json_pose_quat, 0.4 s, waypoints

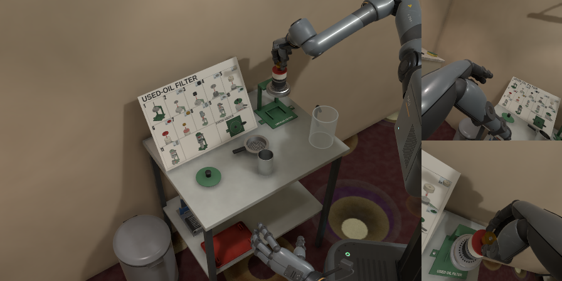R 492 -450 993, 1 0 -100, 45 -89 1, 25, tips 18 25 123, 25 66 125, 6 67 125, -14 43 56. L 455 295 992, 23 -92 -31, -92 -10 -38, 96, tips 17 13 122, 29 -106 123, 6 -107 125, -18 -107 121. Base. Camera 478 924 1978, 15 -69 -71, -99 -16 -6
{"right": {"position": [0.492, -0.450, 0.993], "rotation": [0.002, 0.973, 0.233, 0.004], "gripper": 0.025, "thumb": [0.018, 0.025, 0.123], "index": [0.025, 0.066, 0.125], "middle": [0.006, 0.067, 0.125], "ring": [-0.014, 0.043, 0.056]}, "left": {"position": [0.455, 0.295, 0.992], "rotation": [0.261, 0.524, -0.617, 0.526], "gripper": 0.096, "thumb": [0.017, 0.013, 0.122], "index": [0.029, -0.106, 0.123], "middle": [0.006, -0.107, 0.125], "ring": [-0.018, -0.107, 0.121]}, "base": [0.000, 0.000, 0.000]}

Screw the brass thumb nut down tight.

{"right": {"position": [0.491, -0.451, 0.993], "rotation": [0.002, 0.960, 0.279, 0.003], "gripper": 0.032, "thumb": [0.017, 0.021, 0.123], "index": [0.025, 0.071, 0.125], "middle": [0.006, 0.072, 0.125], "ring": [-0.014, 0.042, 0.058]}, "base": [0.000, 0.000, -0.001]}
